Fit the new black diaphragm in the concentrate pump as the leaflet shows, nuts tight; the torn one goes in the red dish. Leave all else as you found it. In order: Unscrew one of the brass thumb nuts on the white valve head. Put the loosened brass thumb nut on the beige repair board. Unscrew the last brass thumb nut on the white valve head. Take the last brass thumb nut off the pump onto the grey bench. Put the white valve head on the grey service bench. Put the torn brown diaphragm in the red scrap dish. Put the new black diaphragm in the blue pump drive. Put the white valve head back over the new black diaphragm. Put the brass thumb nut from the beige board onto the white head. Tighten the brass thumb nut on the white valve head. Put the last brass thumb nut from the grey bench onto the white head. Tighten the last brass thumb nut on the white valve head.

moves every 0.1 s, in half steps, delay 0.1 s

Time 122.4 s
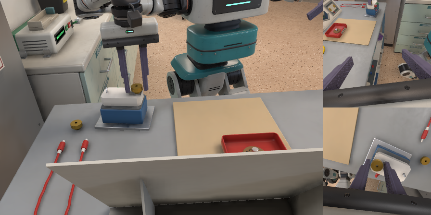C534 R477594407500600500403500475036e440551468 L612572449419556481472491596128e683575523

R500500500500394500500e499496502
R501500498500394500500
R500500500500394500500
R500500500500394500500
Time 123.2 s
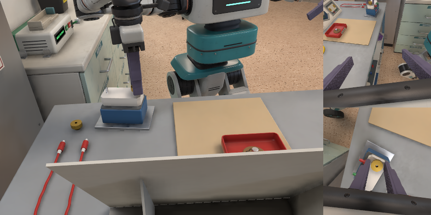C534 R477594407500600500531500405036e440552467 L612572449419556481472491596128e683575523

R500500500500394500500
R500500500500394500500
R500500500500394500500
R500500500500394500500e499496502
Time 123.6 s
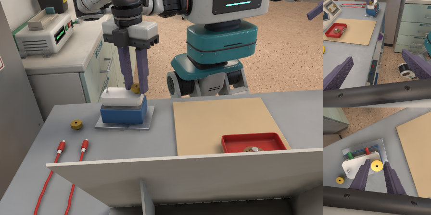C534 R477594407500600500591500458036e440552468 L612572449419556481472491596128e683575523

R499500502500394500500
R500500500500402500500
R500500500499440502500
R500500500499478502500
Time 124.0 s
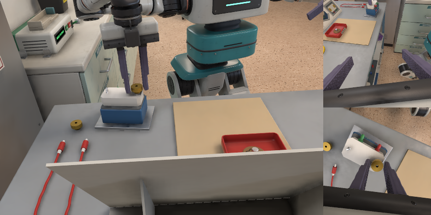C534 R477594407500600500595500530036e440552468 L612572449419556481472491596128e683575523

R500500500500496500500
R500500500500502500485
hold
R500500500500500500500
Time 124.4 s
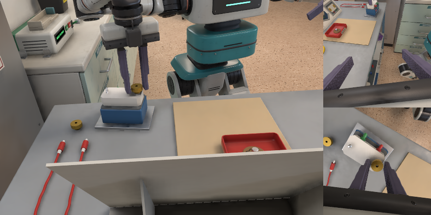C534 R477594407500600500594500534036e440552468 L612572449419556481472491596128e683575523

hold
hold
hold
R500500500500508500500
R500500500500546500500
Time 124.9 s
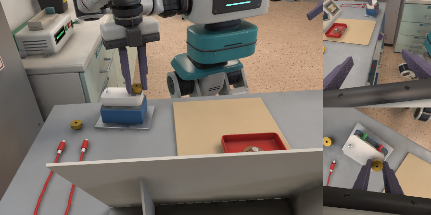C534 R477594407500600500594500534029e440552468 L612572449419556481472491596128e683575523

R500500500500586500500
R500500500500602500500
R500500500500606500500e499494502
R500500500500606500500
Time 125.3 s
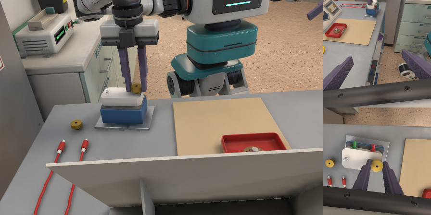C534 R477594407500600500598500480029e440552467 L612572449419556481472491596128e683575523

R500500500500606500500
R500500500500606500500
R500500500500606500500
R500500500500606500500e499494504
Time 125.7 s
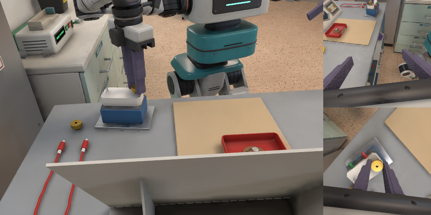C534 R477594407500600500553500415029e440552467 L612572449419556481472491596128e683575523

R500500500500608500500
R500500500500608500500
R500500500500606500500
R500500500500606500500
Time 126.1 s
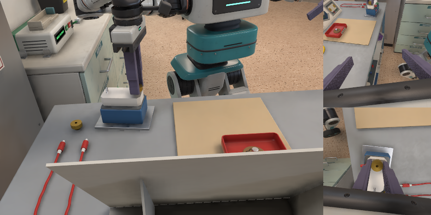C534 R477594407500600500473500404029e440551468 L612572449419556481472491596128e683575523

R500500500500606500500
R500500500500606500500e499494504
R500500500500606500500
R500500500500606500500
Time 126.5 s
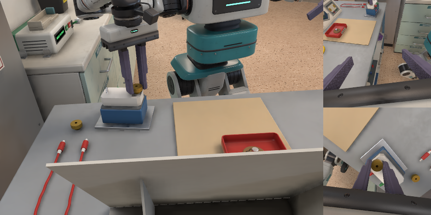C534 R477594407500600500411500454029e440551468 L612572449419556481472491596128e683575523

R500500500500606500500
R500500500500608500500
R500500500500608500500
R500500500500606500500e499494502
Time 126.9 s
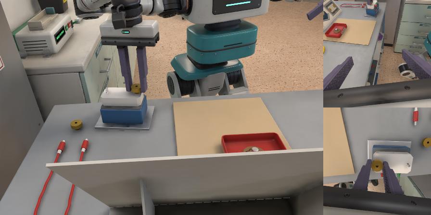C534 R477594407500600500406500533029e440551468 L612572449419556481472491596128e683575523

R500500500500606500500
R500500500500606500500
R500500500500606500500
R500500500500606500500
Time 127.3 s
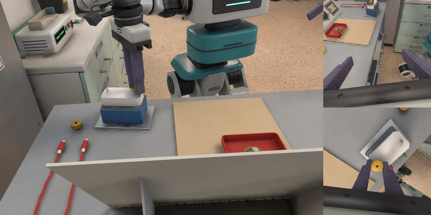C534 R477594407500600500460500592029e440550468 L612572449419556481472491596128e683575523

R500500500500606500500e503492499
R500500500500606500500
R500500500500600500500
R500500500500562500500
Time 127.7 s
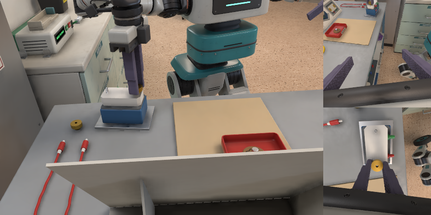C534 R477594407500600500539500592029e440550468 L612572449419556481472491596128e683575523

hold
hold
hold
R500500500500500500514
R500500500500500500507
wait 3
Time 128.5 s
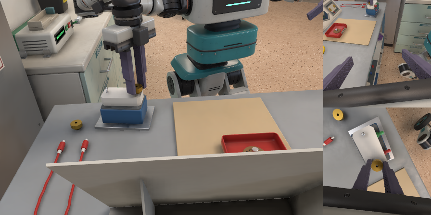C534 R477594407500600500563500578029e440550468 L612572449419556481472491596128e683575523

hold
hold
hold
R500500500500476500500
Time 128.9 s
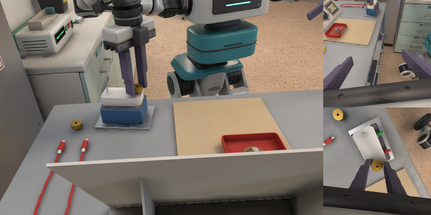C534 R477594407500600500563500578036e440550468 L612572449419556481472491596128e683575523

R500500500500432500500
R500500500500404500500
R500500500500396500500e500496500
R500500500500394500500
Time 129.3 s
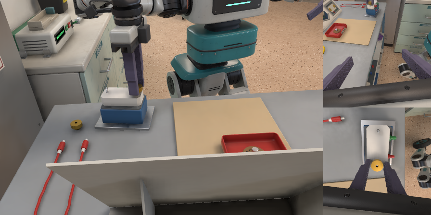C534 R477594407500600500514500599036e440550468 L612572449419556481472491596128e683575523

R500500500500392500500
R500500500500394500500
R500500500500394500500
R500500500500394500500
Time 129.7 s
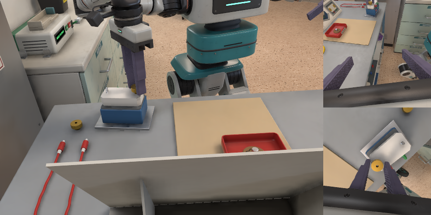C534 R477594407500600500437500577036e440550468 L612572449419556481472491596128e683575523

R500500500500394500500e499496504
R500500500500394500500
R500498500498394499500
R500500500500394500500
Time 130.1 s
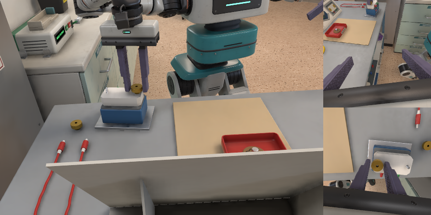C534 R477594407500600500400500507036e440550468 L612572449419556481472491596128e683575523

R498502499500394500500
R501500498500394500500
R500500500500394500500
R500500500500394500500e499496502
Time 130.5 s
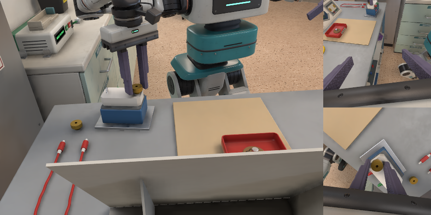C534 R477594407500600500427500432036e440551468 L612572449419556481472491596128e683575523

R500500500500394500500
R500498500500394500500
R500500500500394500500
R500502500500394500500
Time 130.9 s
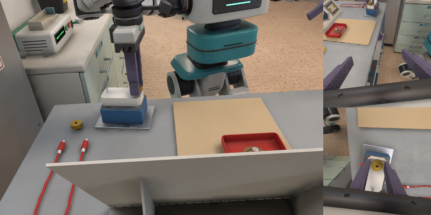C534 R477594407500600500500500400036e440551468 L612572449419556481472491596128e683575523

R500500500500394500500
R500500500500394500500e499496502
R500500500500394500500
R500500500500394500500
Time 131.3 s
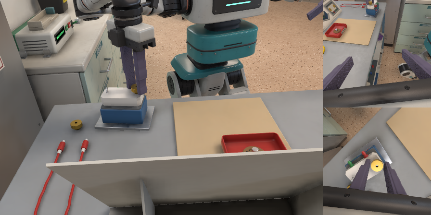C534 R477594407500600500573500432036e440551468 L612572449419556481472491596128e683575523

R500500500502394501500
R500500500502394501500
R500500500500392500500
R500500500500418500500e499496504
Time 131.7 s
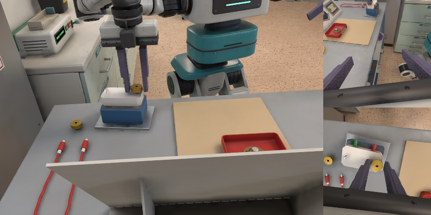C534 R477594407500600500600500507036e440552467 L612572449419556481472491596128e683575523

R500500500500462500500
hold
hold
R500500500500500500485
hold
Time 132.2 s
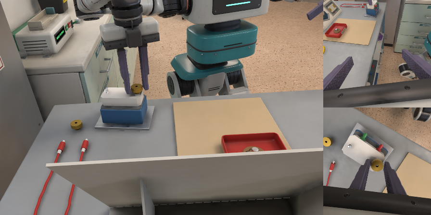C534 R477594407500600500594500534036e440551468 L612572449419556481472491596128e683575523

hold
hold
hold
hold
R500500500500526500500
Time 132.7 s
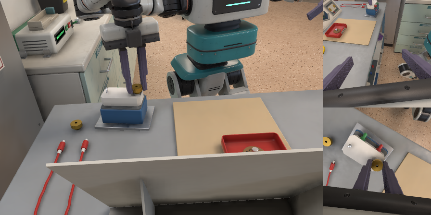C534 R477594407500600500594500534027e440551467 L612572449419556481472491596128e683575523

R500500500500568500500
R500500500499596502490
R500500500499606502500
R500500500500606500500
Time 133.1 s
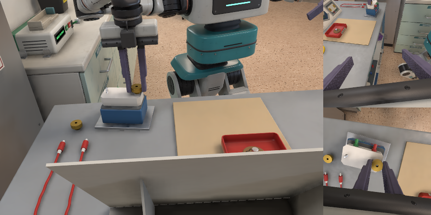C534 R477594407500600500600500490027e440552467 L612572449419556481472491596128e683575523

R500500500500606500500e499494502
R500500500500606500500
R500500500500606500500
R500500500500606500500
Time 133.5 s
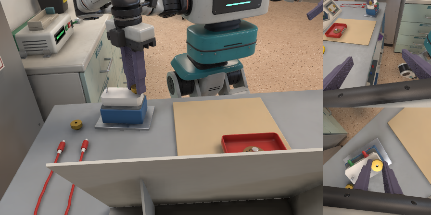C534 R477594407500600500561500421027e440551468 L612572449419556481472491596128e683575523

R500500500500606500500
R500500500500608500500
R500500500500608500500e499492502
R500500500500606500500
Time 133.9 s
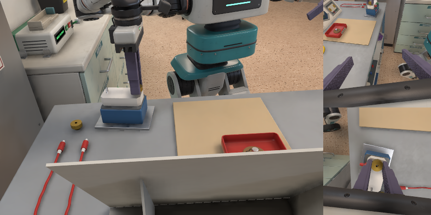C534 R477594407500600500483500401027e440552468 L612572449419556481472491596128e683575523

R500500500500606500500
R501500498500606500500
R501500498500606500500
R501500498500606500500
